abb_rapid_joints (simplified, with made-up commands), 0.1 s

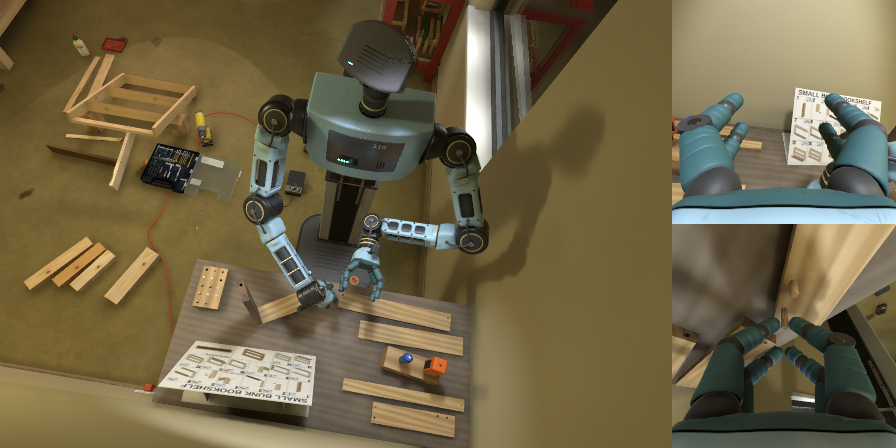R joints 36 10 -68 57 -117 71 -8, 385 -20 54, -28 25 -93, -70 -71 2, 8, tips 18 -11 132, 19 13 132, -19 8 131, -19 -9 131. L joints 41 34 -108 114 -61 -94 -152, 423 67 316, 100 -7 5, -8 -98 19, 84, tips 19 50 131, 19 -50 131, -19 -50 131, -19 50 131. Torso joints 920. Base. Camera 726 -49 1441, -41 1 -91, -15 98 8
T_ROB_R: MoveAbsJ [35.6,10.2,-67.8,56.6,-117.2,70.9,-7.8], v10, fine, tool0;
T_ROB_R: g_MoveTo 8.2;
T_ROB_R: Set_thumb [18.3,-11.4,132.0];
T_ROB_R: Set_index [18.6,13.1,132.3];
T_ROB_R: Set_middle [-18.6,8.4,130.6];
T_ROB_R: Set_ring [-18.6,-8.7,130.7];
T_ROB_L: MoveAbsJ [40.5,33.6,-107.7,113.9,-61.0,-93.8,-152.5], v10, fine, tool0;
T_ROB_L: g_MoveTo 83.9;
T_ROB_L: Set_thumb [19.0,50.0,131.2];
T_ROB_L: Set_index [18.6,-50.1,131.1];
T_ROB_L: Set_middle [-18.6,-50.4,131.3];
T_ROB_L: Set_ring [-18.6,50.0,131.3];
Set_torso [919.7];
Set_base [0.0,0.0,0.0];

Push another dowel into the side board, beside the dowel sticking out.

T_ROB_R: g_MoveTo 23.2;
T_ROB_R: Set_thumb [18.3,-19.0,131.0];
T_ROB_R: Set_index [18.6,20.2,131.3];
T_ROB_R: Set_middle [-18.6,17.0,130.6];
T_ROB_R: Set_ring [-18.6,-17.3,130.8];
T_ROB_L: g_MoveTo 84.2;
T_ROB_L: Set_thumb [19.0,50.6,131.1];
T_ROB_L: Set_index [18.6,-50.5,131.0];
T_ROB_L: Set_middle [-18.6,-50.7,131.2];
T_ROB_L: Set_ring [-18.6,50.6,131.2];
